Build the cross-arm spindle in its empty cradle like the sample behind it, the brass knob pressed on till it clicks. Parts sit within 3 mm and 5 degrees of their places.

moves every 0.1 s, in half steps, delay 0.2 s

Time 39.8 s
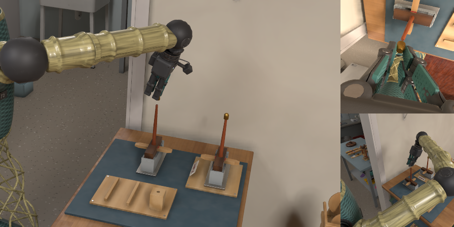C526 R502667636475593527464517408015e421614546

hold
hold
R500504500
R500508503
R500510503
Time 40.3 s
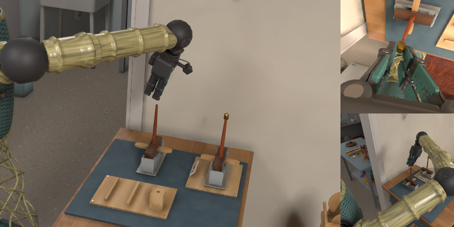C526 R502667636475593527464517408015e422614546

R501510501
R500510500
R500510500
R500510500
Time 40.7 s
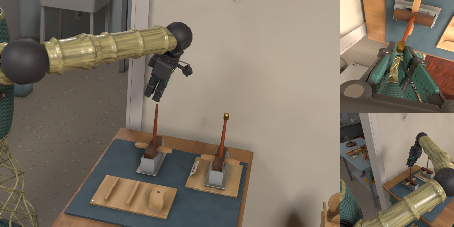C526 R502669636475593527464517408015e422615546

R500510500
R500512500
R500512500
R500510500
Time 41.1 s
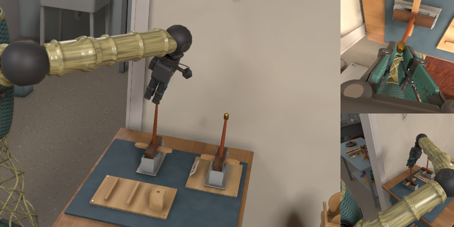C526 R502671636475593527464517408015e422616546

R500500500
hold
hold
hold
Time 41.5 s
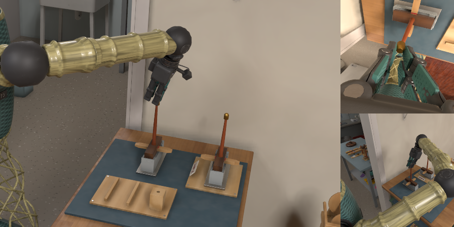C526 R502672636475593527464517408015e422616546

hold
hold
R499490501
R499480501499500499500
R499476501
